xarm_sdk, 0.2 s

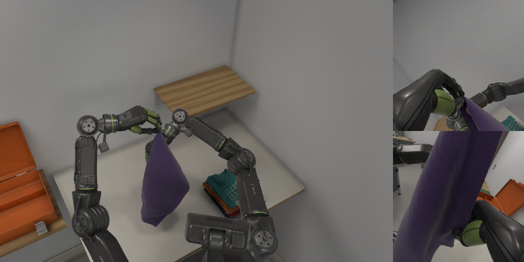R 504 -75 329, -32 23 -92, 8 97 21, 0, tips 15 39 125, 21 50 126, 4 48 126, -13 47 122, -28 49 110. L 465 -61 577, -16 -69 -71, 17 69 -71, 0, tips 15 -45 122, 22 -57 125, 4 -57 124, -13 -53 122, -28 -55 109. Base. Camera -324 329 1429, 59 -41 -70, -54 -84 5
right.set_servo_cartesian([503.9, -75.5, 328.7, 167.0, -19.2, 179.6])
right.set_gripper_position(0)
right.move_thumb(14.9, 39.2, 124.6)
right.move_index(21.0, 50.1, 125.6)
right.move_middle(4.1, 47.7, 125.9)
right.move_ring(-12.7, 47.0, 121.9)
right.move_little(-27.6, 49.2, 109.5)
left.set_servo_cartesian([464.5, -60.6, 577.5, -135.0, 0.3, 166.6])
left.set_gripper_position(0)
left.move_thumb(15.4, -44.9, 121.5)
left.move_index(21.6, -57.1, 125.0)
left.move_middle(4.3, -57.2, 124.1)
left.move_ring(-12.5, -53.3, 121.6)
left.move_little(-28.0, -55.5, 109.4)
base.move(0.0, 0.0, 0.0)

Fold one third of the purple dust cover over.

right.set_servo_cartesian([504.1, -73.7, 327.7, 167.0, -19.2, 179.6])
right.move_thumb(17.7, 61.2, 115.3)
right.move_index(19.6, 37.2, 120.6)
right.move_middle(4.8, 41.1, 122.3)
right.move_ring(-12.7, 46.6, 121.8)
right.move_little(-27.5, 49.6, 109.1)
left.set_servo_cartesian([464.4, -60.6, 577.7, -135.0, 0.3, 166.6])
left.move_thumb(17.0, -55.8, 116.5)
left.move_index(20.0, -47.6, 121.8)
left.move_middle(4.5, -54.4, 123.0)
left.move_ring(-12.5, -53.2, 121.6)
left.move_little(-27.9, -55.4, 109.4)
base.move(0.1, -0.1, 0.0)
